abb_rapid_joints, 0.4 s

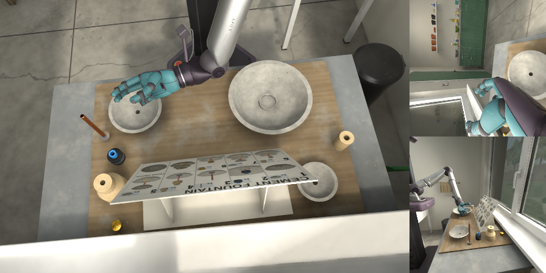R joints -26 58 -27 109 -90 62 -66, 537 -193 243, 72 -63 31, -42 -74 -53, 64, tips 15 8 124, 24 86 125, 7 87 125, -10 40 66, -22 39 60. Torso joints 743. Base. Camera 876 31 871, -34 -5 -94, 2 100 -6
MoveAbsJ [-26.4,58.5,-27.0,109.3,-90.2,61.9,-66.1], vmax, fine, tool0;
g_MoveTo 63.7;
Set_thumb [14.9,7.6,124.4];
Set_index [23.9,85.9,125.4];
Set_middle [6.7,86.8,125.2];
Set_ring [-10.0,40.1,66.0];
Set_little [-21.6,38.9,59.8];
Set_torso [742.6];
Set_base [0.0,0.0,0.0];

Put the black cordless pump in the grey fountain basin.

MoveAbsJ [-25.0,62.0,-26.9,105.5,-91.1,62.9,-47.0], vmax, fine, tool0;
g_MoveTo 63.8;
Set_thumb [15.0,7.4,124.3];
Set_index [23.8,85.7,125.4];
Set_ring [-10.1,40.5,66.4];
Set_little [-21.4,38.9,59.8];
Set_base [-0.1,0.0,0.0];
